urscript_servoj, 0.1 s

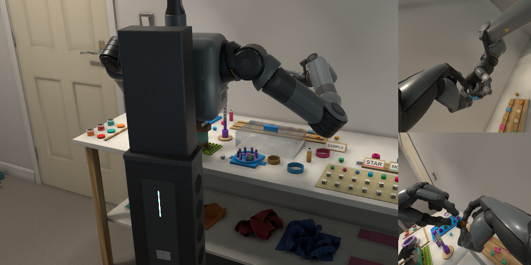R joints -4 53 9 115 111 -60 8, 496 -236 235, -16 84 -52, 95 28 15, 6, tips 17 29 108, 25 60 109, 6 44 66, -13 41 59. L joints 40 18 -64 113 -11 -46 50, 481 -216 276, 48 -47 -74, -43 61 -67, 10, tips 17 -28 124, 25 -65 125, 6 -44 75, -13 -40 67. Torso joints 651. Base. Camera -1179 -463 725, 88 29 -38, 30 -95 -3
servoj([-0.0628, 0.9301, 0.1614, 2.0001, 1.9432, -1.0526, 0.1439]) # right
rq_move(238) # right
set_thumb([0.017, 0.029, 0.108]) # right
set_index([0.025, 0.060, 0.109]) # right
set_middle([0.006, 0.044, 0.066]) # right
set_ring([-0.013, 0.041, 0.059]) # right
servoj([0.7031, 0.3206, -1.1252, 1.9733, -0.1879, -0.7969, 0.8660]) # left
rq_move(229) # left
set_thumb([0.017, -0.028, 0.124]) # left
set_index([0.025, -0.065, 0.125]) # left
set_middle([0.006, -0.044, 0.075]) # left
set_ring([-0.013, -0.040, 0.067]) # left
set_torso([0.651])
set_base([0.000, 0.000, 0.0000])

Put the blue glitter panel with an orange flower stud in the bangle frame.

rq_move(255) # right
set_thumb([0.018, 0.031, 0.106]) # right
set_index([0.025, 0.057, 0.107]) # right
set_ring([-0.013, 0.041, 0.058]) # right
servoj([0.6892, 0.2930, -1.1320, 1.9227, -0.2084, -0.7616, 0.8764]) # left
set_ring([-0.013, -0.040, 0.066]) # left
set_base([0.000, 0.000, -0.0006])
